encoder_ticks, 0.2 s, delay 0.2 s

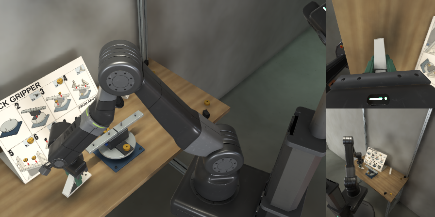R joints -31 46 93 0 41 132, 499 190 63, 0 0 -100, 98 -19 0, 28. Torso joints 498. Base. Camera -84 702 1131, 31 -63 -71, -90 -44 0
1693,2572,3109,2046,2510,3551,28,498,0,0,2048

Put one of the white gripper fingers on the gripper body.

1749,2384,3235,2048,2574,3541,0,498,0,0,2048
